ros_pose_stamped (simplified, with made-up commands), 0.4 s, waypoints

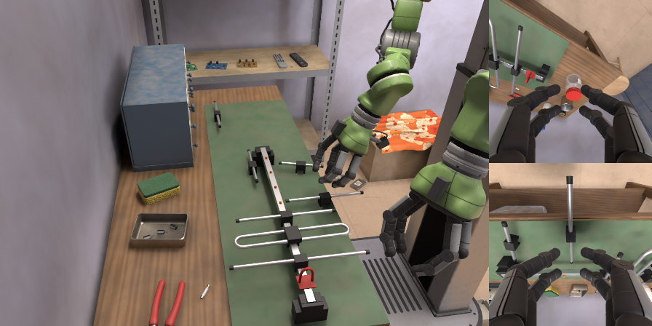R 368 115 100, 43 1 -90, -2 100 0, 30, tips 18 -23 147, 18 24 146, -18 23 146, -18 -23 147. L 359 466 209, 37 20 -91, -48 88 0, 30, tips 19 23 147, 18 -23 146, -18 -22 146, -18 22 146. Base. Camera 660 844 683, -11 -80 -58, -99 14 -1
right_pose: {position: {x: 0.3684, y: 0.1151, z: 0.0997}, orientation: {x: -0.011, y: 0.975, z: 0.002, w: 0.222}}
right_gripper: {position: 0.0304}
right_thumb: {thumb_x: 0.0183, thumb_y: -0.0228, thumb_z: 0.1467}
right_index: {index_x: 0.0184, index_y: 0.0236, index_z: 0.1464}
right_middle: {middle_x: -0.0184, middle_y: 0.0226, middle_z: 0.1462}
right_ring: {ring_x: -0.0184, ring_y: -0.0228, ring_z: 0.1465}
left_pose: {position: {x: 0.3593, y: 0.4660, z: 0.2090}, orientation: {x: -0.240, y: 0.946, z: 0.052, w: 0.211}}
left_gripper: {position: 0.0300}
left_thumb: {thumb_x: 0.0186, thumb_y: 0.0228, thumb_z: 0.1466}
left_index: {index_x: 0.0184, index_y: -0.0233, index_z: 0.1465}
left_middle: {middle_x: -0.0184, middle_y: -0.0225, middle_z: 0.1463}
left_ring: {ring_x: -0.0184, ring_y: 0.0225, ring_z: 0.1461}
base: {forward: 0.0000, left: 0.0000, turn_left: 0.000}

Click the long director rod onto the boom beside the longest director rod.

right_pose: {position: {x: 0.3685, y: 0.1142, z: 0.0956}, orientation: {x: -0.010, y: 0.975, z: 0.002, w: 0.221}}
right_index: {index_x: 0.0184, index_y: 0.0239, index_z: 0.1469}
right_middle: {middle_x: -0.0184, middle_y: 0.0227, middle_z: 0.1461}
right_ring: {ring_x: -0.0184, ring_y: -0.0225, ring_z: 0.1457}
left_gripper: {position: 0.0303}
left_index: {index_x: 0.0184, index_y: -0.0230, index_z: 0.1464}
left_middle: {middle_x: -0.0184, middle_y: -0.0226, middle_z: 0.1462}
